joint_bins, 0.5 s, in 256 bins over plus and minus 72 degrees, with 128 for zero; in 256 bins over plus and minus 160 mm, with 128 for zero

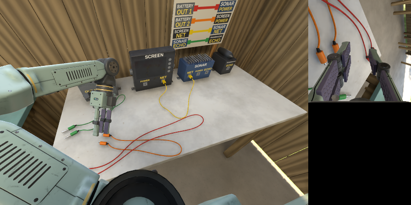R joints -58 119 100 111 50 115 -103, 531 104 905, -64 32 -70, -57 42 71, 32. Torso joints 591. Base. Head -17 47. Camera 232 -24 1321, 66 -20 -73, -30 -95 0

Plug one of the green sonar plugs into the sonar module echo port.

95 117 101 152 176 112 215 68 128 128 128 128 128 128
